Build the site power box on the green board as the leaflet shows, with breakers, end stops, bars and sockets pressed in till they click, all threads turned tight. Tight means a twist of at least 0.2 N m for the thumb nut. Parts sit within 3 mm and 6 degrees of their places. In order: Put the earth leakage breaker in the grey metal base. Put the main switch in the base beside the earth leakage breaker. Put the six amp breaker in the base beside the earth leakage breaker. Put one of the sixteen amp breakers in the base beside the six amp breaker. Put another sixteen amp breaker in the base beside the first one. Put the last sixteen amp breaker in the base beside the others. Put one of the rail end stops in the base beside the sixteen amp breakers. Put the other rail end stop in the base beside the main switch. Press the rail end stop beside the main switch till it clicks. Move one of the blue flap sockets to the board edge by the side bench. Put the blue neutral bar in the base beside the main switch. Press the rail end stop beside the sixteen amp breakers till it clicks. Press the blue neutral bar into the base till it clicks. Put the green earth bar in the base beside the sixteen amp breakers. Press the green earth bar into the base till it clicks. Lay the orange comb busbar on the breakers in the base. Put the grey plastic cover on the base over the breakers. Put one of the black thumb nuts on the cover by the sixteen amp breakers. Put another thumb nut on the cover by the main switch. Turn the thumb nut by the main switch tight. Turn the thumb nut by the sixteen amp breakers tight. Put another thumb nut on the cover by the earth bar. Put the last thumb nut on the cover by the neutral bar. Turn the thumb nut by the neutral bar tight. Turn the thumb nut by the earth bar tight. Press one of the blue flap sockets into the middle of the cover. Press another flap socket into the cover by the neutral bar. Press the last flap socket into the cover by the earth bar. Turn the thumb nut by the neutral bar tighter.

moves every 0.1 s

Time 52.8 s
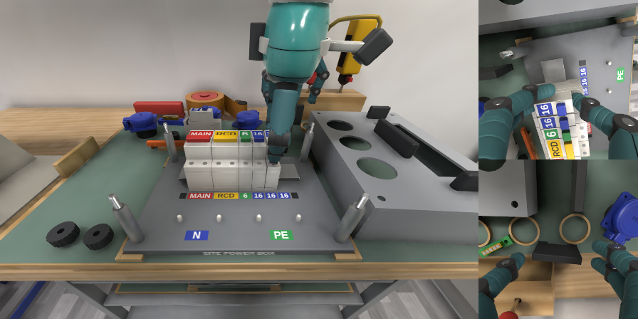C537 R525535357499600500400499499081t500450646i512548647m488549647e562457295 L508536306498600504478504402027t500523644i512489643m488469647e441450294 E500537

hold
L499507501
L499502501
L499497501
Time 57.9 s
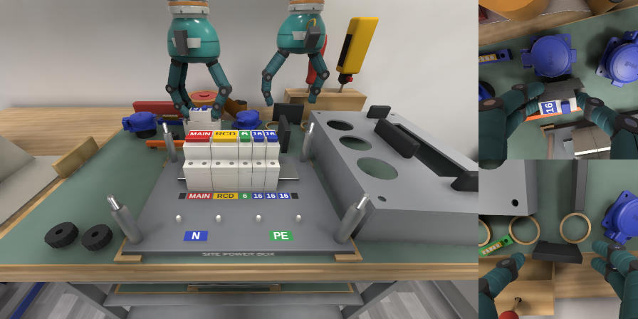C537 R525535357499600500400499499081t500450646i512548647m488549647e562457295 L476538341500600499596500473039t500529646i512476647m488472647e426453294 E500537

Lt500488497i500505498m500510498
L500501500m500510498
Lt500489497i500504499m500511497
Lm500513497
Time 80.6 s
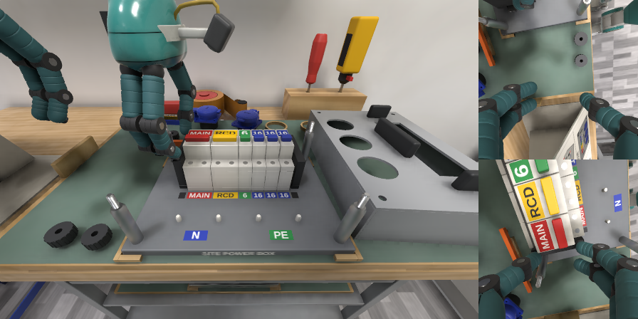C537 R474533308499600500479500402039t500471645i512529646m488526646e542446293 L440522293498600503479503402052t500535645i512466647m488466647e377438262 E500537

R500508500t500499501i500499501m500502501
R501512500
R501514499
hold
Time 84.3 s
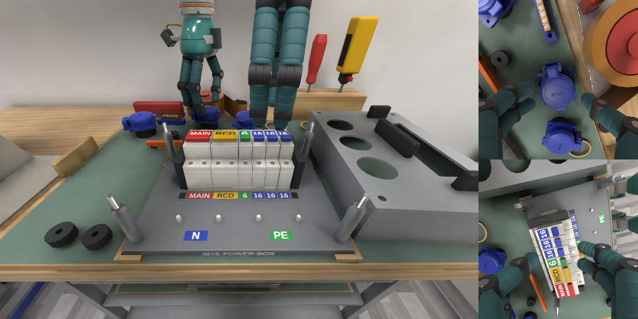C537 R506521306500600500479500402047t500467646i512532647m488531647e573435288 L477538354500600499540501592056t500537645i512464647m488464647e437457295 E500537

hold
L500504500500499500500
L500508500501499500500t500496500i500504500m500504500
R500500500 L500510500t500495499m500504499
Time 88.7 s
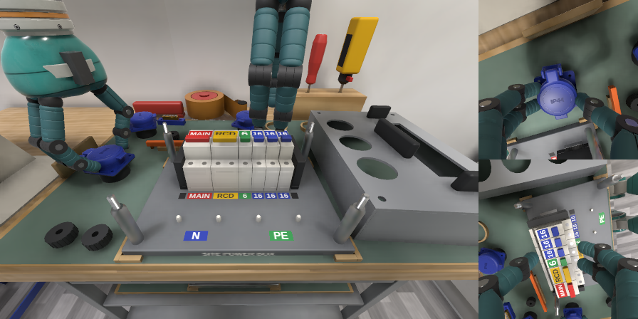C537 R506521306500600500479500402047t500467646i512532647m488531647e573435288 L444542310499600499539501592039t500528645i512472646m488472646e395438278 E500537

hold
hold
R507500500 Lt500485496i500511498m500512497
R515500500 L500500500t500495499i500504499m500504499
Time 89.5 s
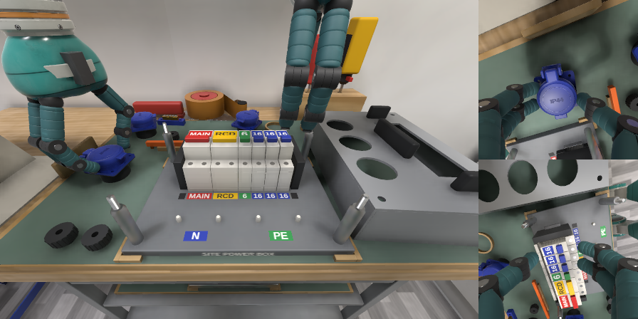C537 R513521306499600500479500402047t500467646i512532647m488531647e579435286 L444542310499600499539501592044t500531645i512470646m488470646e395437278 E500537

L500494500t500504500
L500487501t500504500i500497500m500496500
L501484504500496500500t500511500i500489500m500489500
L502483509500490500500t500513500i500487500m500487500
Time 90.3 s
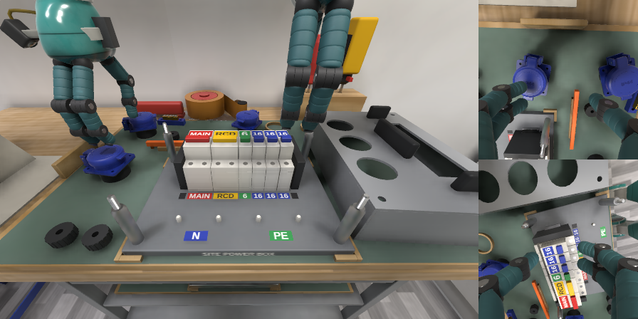C537 R513521306500600500479500402047t500467646i512532647m488531647e580435286 L446535323500600498493502600075t500547645i512454646m488454646e400436281 E500537

L508500540501456500500
L508500540501457500500
L507500540500456500500
R500500500 L507503539500457500500
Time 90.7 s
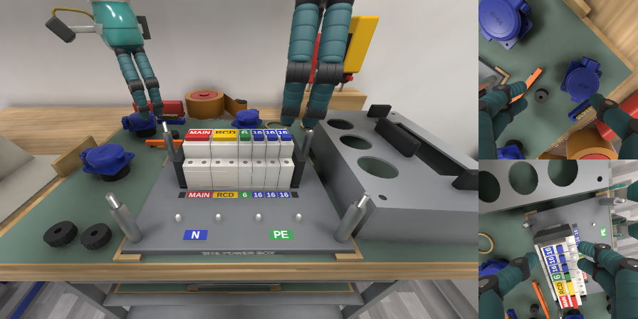C537 R513521306500600500479500402047t500467646i512532647m488531647e580435286 L450534341500600498432501573076t500547645i512454646m488454646e412440288 E500537

L507512538501460500500
L507520534501464500500
L505521524500473500500
L502515514501484501500
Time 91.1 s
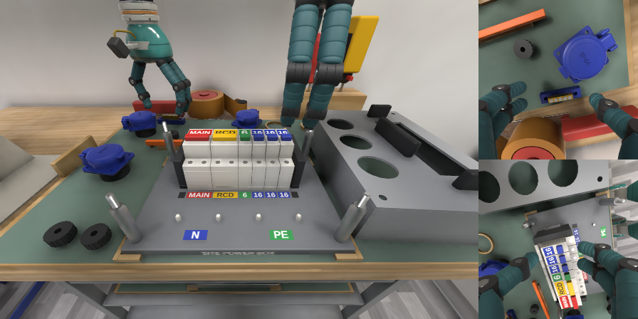C537 R513521306500600500479500402047t500467646i512532647m488531647e580435286 L452540354501600498405501532076t500547645i512454646m488454646e424451294 E500537

L500508507501493501500
L500503502501498500500
hold
hold
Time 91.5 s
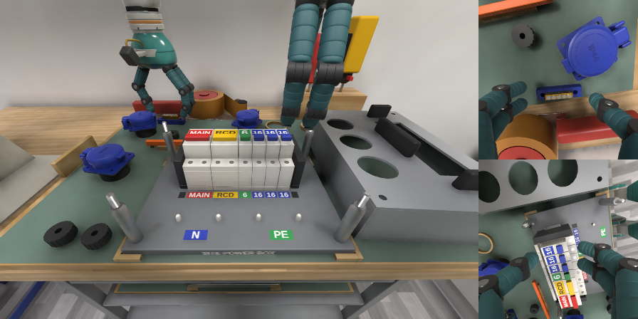C537 R513521306500600500479500402047t500467646i512532647m488531647e580435286 L453543356500600499402500522076t500547645i512454646m488454646e426454294 E500537

L499503500
L499506500
L499510500
L499513500t500497500i500503500m500503500
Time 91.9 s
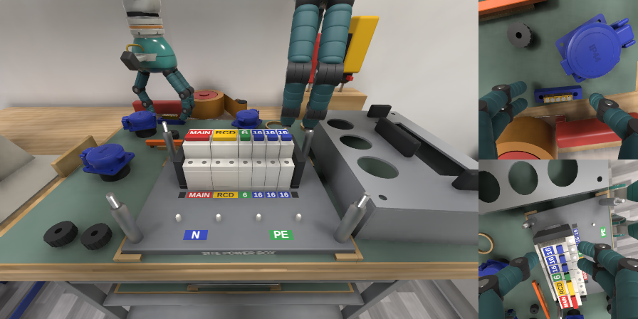C537 R513521306500600500479500402047t500467646i512532647m488531647e580435286 L452546356500600499402500522076t500547645i512454646m488454646e426455294 E500537

L500512500t500495500
L501507500t500497500
Lt500495500i500504500m500504500
Lt500500501i500501500m500501500
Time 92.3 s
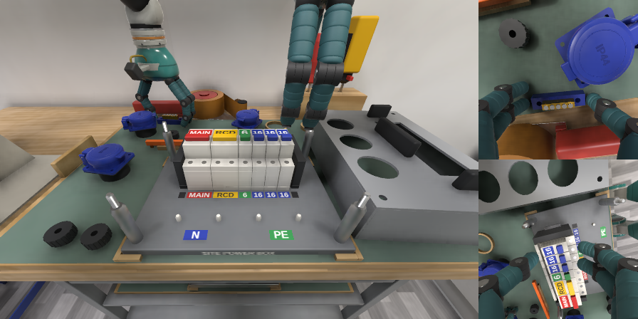C537 R513521306500600500479500402047t500467646i512532647m488531647e580435286 L453549356500600499403500522070t500543645i512457646m488456646e427458295 E500537

L499501500t500496500i500504500m500504500
Lt500495500i500505500m500505500
Lt500495500
Lt500501500i500505500m500501500
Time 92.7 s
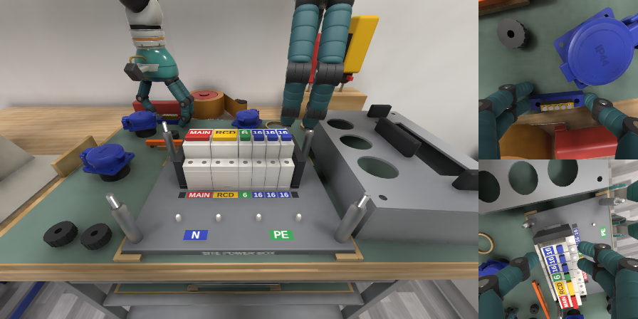C537 R513521306500600500479500402047t500467646i512532647m488531647e580435286 L452550356500600499402500522062t500539645i512462646m488460646e427458295 E500537

Lt500498500i500501500m500502500
Lt500492499i500504500m500506500
Lt500486498i500507499m500510499
Lt500486498i500508499m500512499
Lt500486498i500508499m500515499
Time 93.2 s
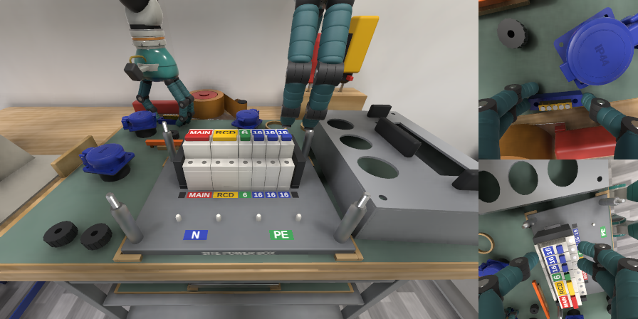C537 R513521306500600500479500402047t500467646i512532647m488531647e580435286 L452549356500600499402500522055t500536645i512469646m488459647e427458295 E500537

Li500506499m500517498
L500501500m500518498
Lt500489498i500501500m500515498
Lt500492499i500499501m500513499
Lt500494499i500497501m500512499
Lt500495499i500496501m500511499
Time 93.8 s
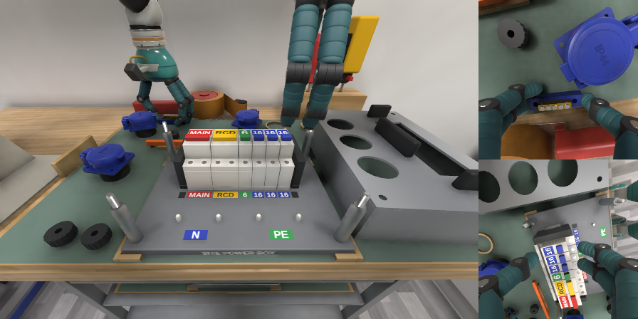C537 R513521306500600500479500402047t500467646i512532647m488531647e580435286 L452550356500600499402500522053t500536645i512473646m488458647e427458295 E500537

Rt500496500i500504500m500504500 Lt500495499m500510499
R501500501500498500500t500488500i500512500m500513500 Lm500511499
R502502501500495500500t500483500i500517500m500517500 Lt500491499i500501500m500514499
R505507502500490500500 Lt500488498i500504499m500516498
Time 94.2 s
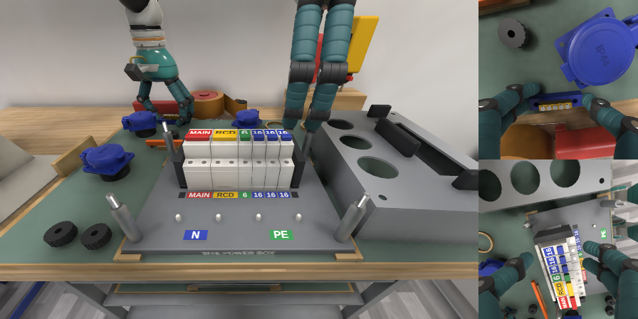C537 R514521306500600500483500401066t500458646i512541647m488541647e580435286 L452550356500600499402501522055t500536645i512470646m488459647e427458295 E500537

R507513503500485500500e503507501 Lt500487498m500517498
R508519504500483500500 Lt500488498m500515498
R507522504500484500500 Lt500491498i500499500m500513499
R505519503500488500500 Lt500493499m500512499
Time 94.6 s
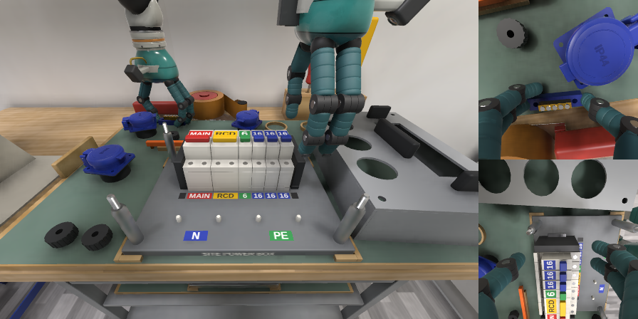C537 R517529308500600500507500400081t500450646i512549647m488548647e582441287 L452550356500600499402500522053t500536645i512473645m488459647e427458295 E500537

R503512502500492500500 Lt500494499i500497500m500511499
Lt500495499i500497500m500510499
R500501500 Lt500493499m500512499
R500500500 Lt500491498i500501500m500514498
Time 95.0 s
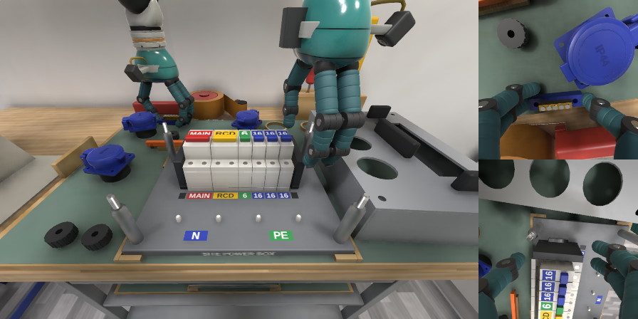C537 R518532308500600500514500401081t500450646i512549647m488548647e582443288 L452550356500600499402501522055t500536645i512470645m488459647e427458295 E500537

Lt500487498i500504500m500517498
Lt500486498i500505500
R500502500 Lt500487498
R500505501501500500500 Lt500489498i500501500m500514499
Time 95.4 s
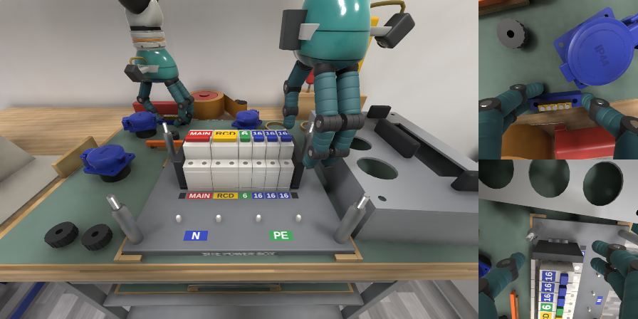C537 R518533308500600500514500401081t500450646i512549647m488548647e582443288 L452550356500600499402500522052t500536645i512475645m488459647e427458295 E500537

R500509501 Lt500492499i500497500m500512499
R500511500t500504500i500497500m500496500 Lt500495499i500495500m500510499
R500510500i500499500m500498500 Lt500496500i500494501m500509500
R500506500t500508500i500496500m500496500
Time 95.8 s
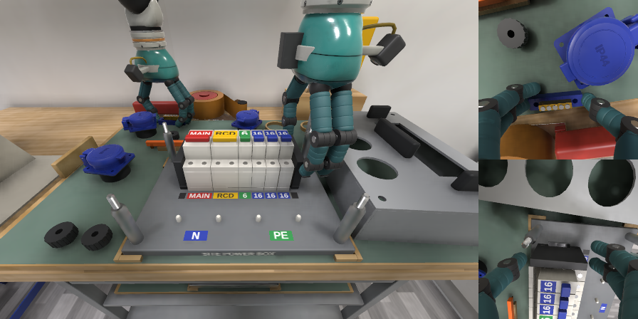C537 R518537308500600500514500401076t500453646i512547647m488546647e582445289 L452550356500600499402500522055t500537646i512470646m488459647e427458295 E500537

Rt500499500i500500499m500500499 Lt500492499i500500501m500513499
Rt500502500i500497500m500497500 Lt500488498i500505499m500516498
Rt500499500i500497500m500497500 Lt500486497i500506498m500517497
R500501500t500508500i500495500m500495500 Li500505499m500517498
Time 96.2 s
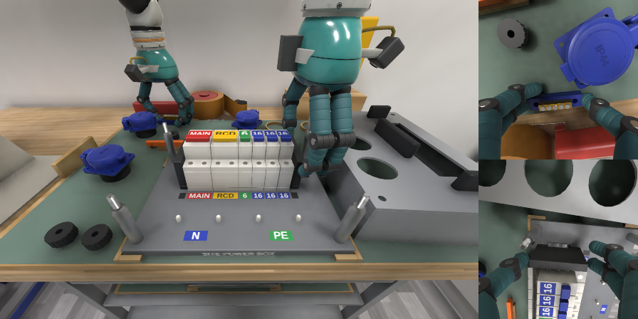C537 R518537308500600501514501401072t500455646i512544647m488543647e582446289 L452550356500600499402500522052t500536646i512473645m488459647e427458295 E500537

Rt500504500i500495500m500495500 Lt500489498i500501500m500514498
Rt500504500i500495500m500495500 Lt500492499i500498501m500513499
Rt500498500i500495500m500499500 Lt500494499i500496501m500511499
Rt500502500i500499500m500498500 Lt500496500i500495501m500510500
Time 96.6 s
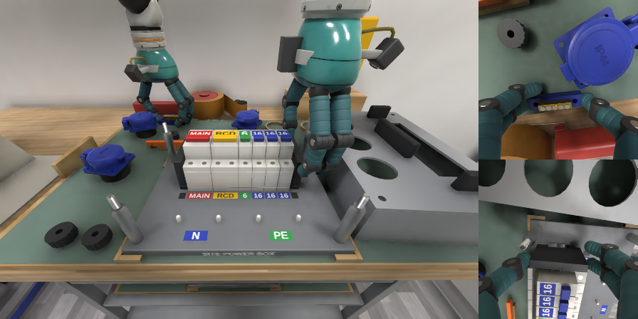C537 R518538308500600500514501401066t500457646i512539647m488542647e582446289 L452550356500600499402500522054t500536646i512472646m488459647e427458295 E500537

Rt500507499i500497500m500496500 Lm500509499
Rt500511498i500495499m500493499 Lt500494499i500498500m500512499
Rt500511498m500492499 Lt500490498i500502499m500514498
Rt500511499i500494499m500489499 Lt500488498i500504499m500516498
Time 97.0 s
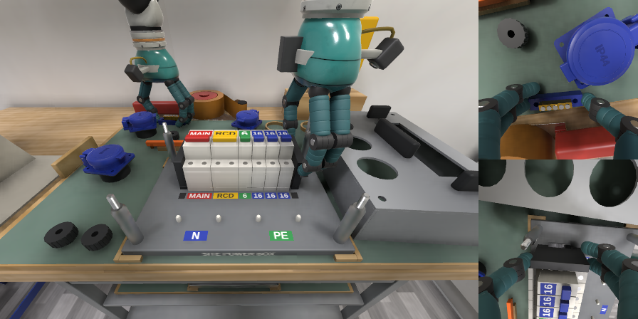C537 R518538308500600501514501401061t500461645i512535646m488543646e582446289 L452550356500600499402500522054t500536646i512470646m488459647e427458295 E500537

Ri500495500m500487499 Lt500488498i500505499m500517498
R500501499 Li500503500m500515498
Rt500510499 Lt500490498i500501500m500514499
Lt500492499i500498501m500512499
Lt500494499i500496501m500511499
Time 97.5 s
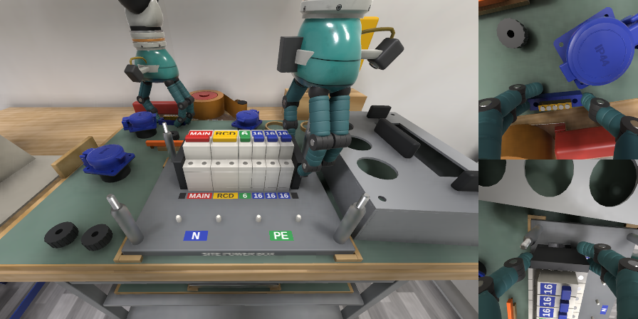C537 R518538308500600501514501401058t500461645i512530646m488542646e582446289 L452550356500600499402500522053t500536646i512473646m488459647e427458295 E500537

Lt500496499i500495500m500510499
R500500500 Li500496500m500509499
R500499500 Lt500494499i500499500m500512499
R500497499 Lt500489499i500503500m500515499
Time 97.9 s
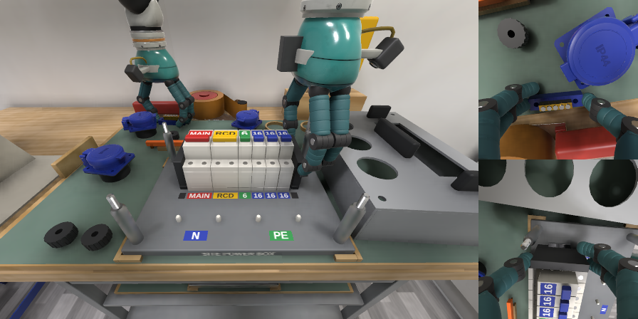C537 R518537308500600501514501401058t500461645i512530646m488542646e582446289 L452550356500600499402500522056t500537645i512469646m488459647e427458295 E500537

R500495499 Lt500486498i500506499m500517498
R500494500e498493499
R500494500e498493499 Lm500515498
R500494501 Lt500491498i500499500m500513498
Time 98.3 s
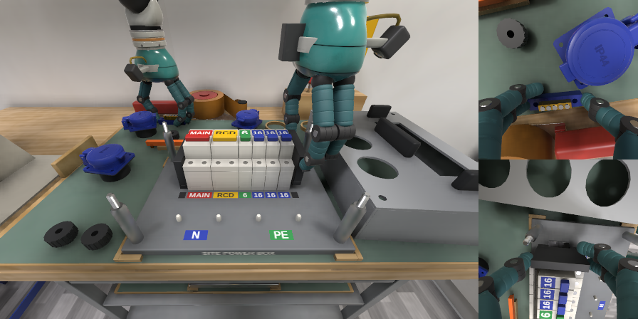C537 R518535308500600501514501401058t500461645i512530646m488542647e581443288 L452550356500600499402500522052t500536646i512475645m488459647e427458295 E500537

R500496501 Lt500493499i500496501m500512499
R500498500 Lt500496499i500495501m500510499
Li500495501
Lt500495499i500498500m500511499
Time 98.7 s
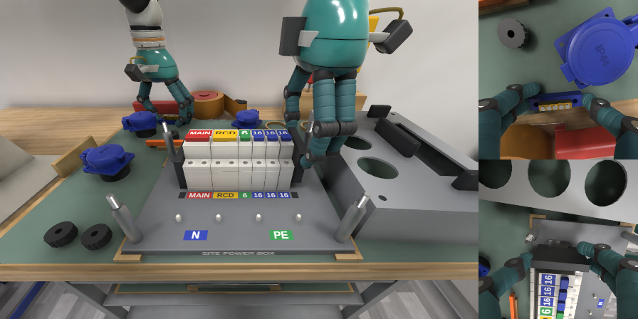C537 R518534308500600500514501401058t500461645i512530646m488542647e582443288 L452550356500600499402500522055t500537645i512469646m488459646e427458295 E500537

Lt500491499i500502500m500514499
R500500501 Lt500486498i500506499m500517498
R499501501499500500500 Lm500518498
R498501501 Lm500516498
R498501501499499500500 Lt500490498i500499500m500514499
